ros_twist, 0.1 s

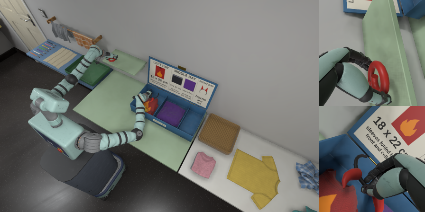R 678 -240 142, 26 0 -97, 97 0 26, 4, tips 13 32 105, 17 49 105, 3 48 105. L 721 158 368, 39 34 -85, -65 76 0, 62, tips 13 -4 105, 17 -78 106, 4 -78 105. Base. Camera -83 -784 1385, 48 28 -83, 51 -86 1

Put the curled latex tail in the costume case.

right_twist: {linear: {x: 0.000, y: 0.000, z: 0.000}, angular: {x: 0.00, y: 0.00, z: 0.00}}
right_gripper: {position: 0.000}
right_thumb: {thumb_x: 0.000, thumb_y: 0.000, thumb_z: 0.000}
right_index: {index_x: 0.000, index_y: 0.000, index_z: 0.000}
right_middle: {middle_x: 0.000, middle_y: 0.000, middle_z: 0.000}
left_twist: {linear: {x: -0.137, y: 0.003, z: 0.007}, angular: {x: 0.05, y: 0.02, z: -0.03}}
left_gripper: {position: 0.047}
left_thumb: {thumb_x: 0.000, thumb_y: 0.000, thumb_z: 0.000}
left_index: {index_x: 0.000, index_y: 0.000, index_z: 0.000}
left_middle: {middle_x: 0.000, middle_y: 0.000, middle_z: 0.000}
cmd_vel: {linear: {x: 0.000, y: 0.000}, angular: {z: 0.00}}
